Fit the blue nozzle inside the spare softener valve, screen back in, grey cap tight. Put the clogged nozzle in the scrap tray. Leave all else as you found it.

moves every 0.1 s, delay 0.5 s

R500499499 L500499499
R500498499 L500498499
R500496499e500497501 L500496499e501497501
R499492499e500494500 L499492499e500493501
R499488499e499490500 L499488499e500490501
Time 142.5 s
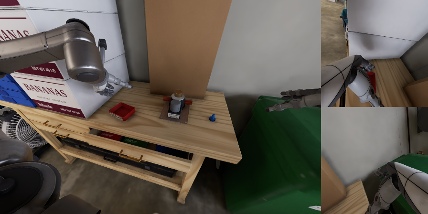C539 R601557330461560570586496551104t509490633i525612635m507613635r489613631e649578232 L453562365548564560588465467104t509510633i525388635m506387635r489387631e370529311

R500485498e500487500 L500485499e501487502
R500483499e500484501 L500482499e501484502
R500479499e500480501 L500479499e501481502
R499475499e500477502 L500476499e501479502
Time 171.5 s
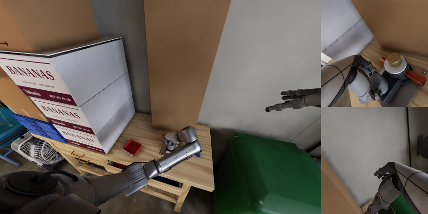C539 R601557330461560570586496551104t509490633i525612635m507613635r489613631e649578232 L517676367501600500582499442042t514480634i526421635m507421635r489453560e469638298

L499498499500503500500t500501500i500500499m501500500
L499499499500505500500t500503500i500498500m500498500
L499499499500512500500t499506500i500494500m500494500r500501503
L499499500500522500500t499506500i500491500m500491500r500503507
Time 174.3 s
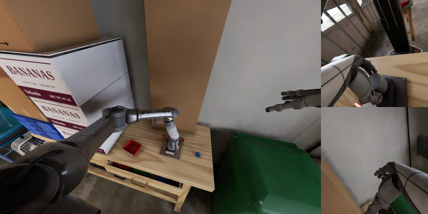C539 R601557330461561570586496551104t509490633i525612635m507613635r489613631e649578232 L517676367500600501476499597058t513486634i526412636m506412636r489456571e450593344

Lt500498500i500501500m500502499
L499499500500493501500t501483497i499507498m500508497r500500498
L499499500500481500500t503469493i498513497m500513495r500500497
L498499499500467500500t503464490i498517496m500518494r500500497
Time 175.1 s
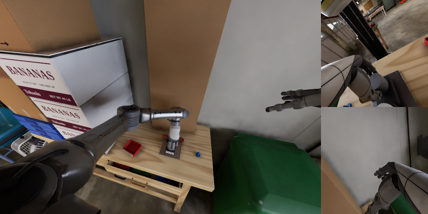C539 R601557330461560570586496551104t509490633i525612635m507613635r489613631e648578232 L518676367499600500500500600044t514480634i526420635m507421635r489456569e458591344

L497499499500445499500t503464489r500499497
L497500499500447499500t503464489r500499497
L498500498500449499500t503464489e463532472
L499499497501449499500t503464489r500499498e473555458
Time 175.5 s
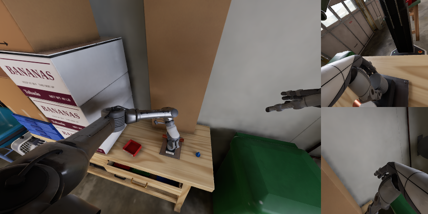C539 R601557330461560570586496551104t509490633i525612635m507613635r489613631e649578232 L518676367498600501434498575043t514480634i526421635m506422635r489456565e437593344

L498499497501447499500t503464489
L499499497502446499500t503464489r500498499
L499499498502445500500t503464489i498519495
L500498498501445500500t503464489
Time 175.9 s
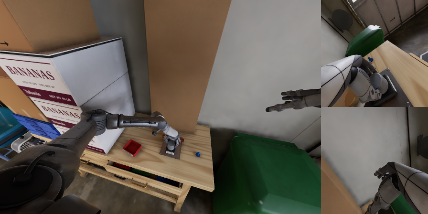C539 R601557330461560570586496551104t509490633i525612635m507613635r489613631e649578232 L518676367498600499400498508042t514480634i526421636m506422635r489455562e417599337

L500498498501445501500t503464489
L499499499501445501500t503464489
L499499499501445501500t503464489
L500499498501445501500t503464489e562514483
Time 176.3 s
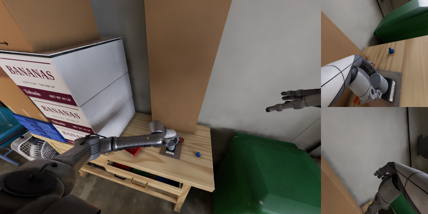C539 R601557330461560569586496551104t509490633i525612635m507613635r489613631e649578232 L518676367500600498424499435042t514480634i526421636m506422636r489453560e417624317

L500498498501445502500t503464489i497519495m501518494e562504492
L500498499500445502500t503464489
L500498499500445501500t502464489
L500498497500456502500t503464489e553489499
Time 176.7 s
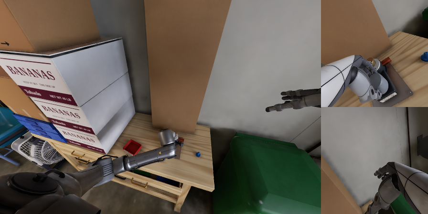C539 R601557330461560570586496551104t509490633i525612635m507613635r489613631e649578232 L517675367502600498494499400042t514480634i526421636m506422636r489453560e437639302

L500498497500477502500t503464489
Lt503464489
Lt503464489
Lt503464489
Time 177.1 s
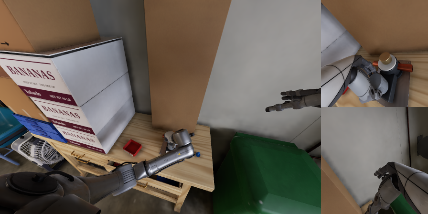C539 R601557330461560570586496551104t509490633i525612635m507613635r489613631e649578232 L517675367502600500568498427042t514480634i526421636m507422636r489453560e463640298

Lt503464489
Lt503464489
L500499500t503464489
Lt503464489
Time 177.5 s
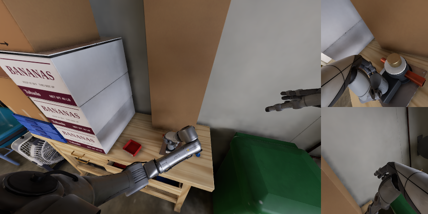C539 R600557330461560570586496551104t509490633i525612635m507613635r489613631e648578232 L517675367501600500582499442042t514480634i526421636m507422636r489453560e469638298

L499499500t503464489
Lt503464489
Lt503464489
L499498500t503464489
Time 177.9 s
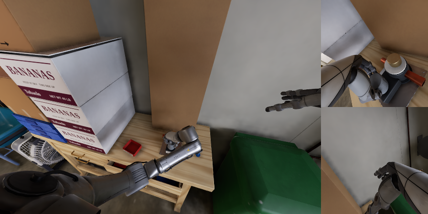C539 R601557330461560570586496551104t509490633i525612635m507613635r489613631e648578232 L518675367500600500582500442042t514480634i526421636m507422636r489453560e469638298

L499493500t503464489
L499486499500502500500t503464489
L499477499500509500500t503464489e498501499
L499472498500517500500t503464489e492503499
L499476491500523499500t503464489
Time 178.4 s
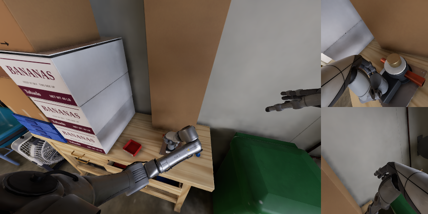C539 R601557330461560570586496551104t509490633i525612635m507613635r489613631e648578232 L518675367500600500582500442042t514480634i526421636m507422636r489453560e470637299

L500484483500527499500t503464489
L500493473500533500500t503464489
L501498465500538500500t503464489e457510491
L502507462500539500500t503464489e452508491
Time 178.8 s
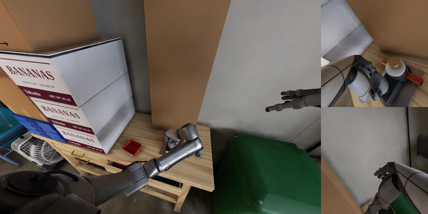C539 R601557330461560570586496551104t509490633i525612635m507613635r489613631e648578232 L518666367500600500573499432042t514480634i526421636m507422636r489453560e468638298

L502516464500538500500t503464489e452506491
L501531469499533499500t503464489e455504490
L500543475499527499500t503464489e461502489
L500545483499518499500t503464489e472501490
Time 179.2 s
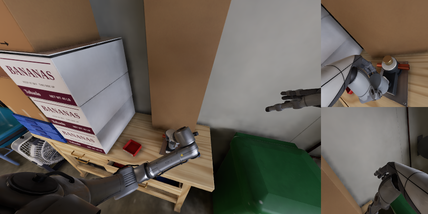C539 R601557330461560570586496551104t509490633i525612635m507613635r489613631e648578232 L519662356500600500534500406042t514480634i526421636m507422636r489453560e453643295

L499540489499510499500t503464489e484501493
L499528495t503464489
L498517498500501499500t502471492i498515496m499515495
L499508500t501489498i499506499m500506498
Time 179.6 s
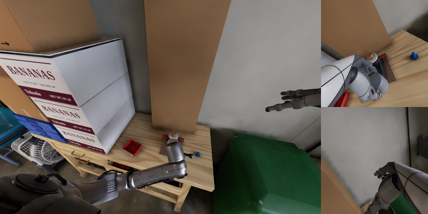C539 R601557330461560570586496551104t509490633i525612635m507613635r489613631e649578232 L520674343500600500485500401042t514480634i526421636m507422636r489453560e434644291

L499503500500499500500t500501500i500499500m501500500
L499499500m500499500
Li500499500m500499500
Lt500499500i500499500m500499500
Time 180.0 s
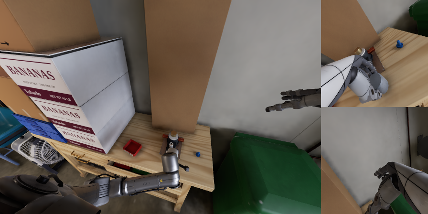C539 R601557330461560570586496551104t509490633i525612635m507613635r489613631e649578232 L520686340500600499476499403043t514480634i526421635m507422636r489453560e430645288

Lt500501500i500497500m500498500
Lt499505500i499494500m500494500r500501503
Lt499507500i499492500m500491500r500501505
Lt499506500i499492500m500491500r500501506
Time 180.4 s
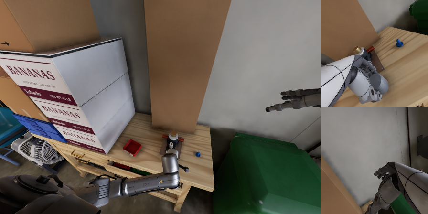C539 R601557330461560570586496551104t509490633i525612635m507613635r489613631e649578232 L520687341500600499477499403047t513483634i526419636m507420636r489453560e430645288

Li500496500r500501505
Lt500499500i500500499m500500499r500502505
L499495499t500502500i500498500m500498500r500502504
L499490499t499505500i500494500m500495500
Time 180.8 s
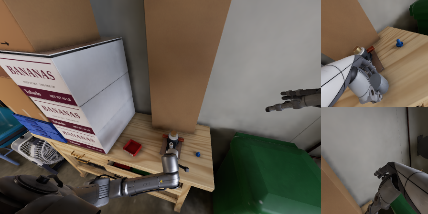C539 R601557330461560570586496551104t509490633i525612635m507613635r489613631e649578232 L520687341500600499477499403058t512487634i526413636m507413636r489454563e430645288

L499481500i500495500m500495500
L499475500r500500501
L499477499
L499484499e502497507
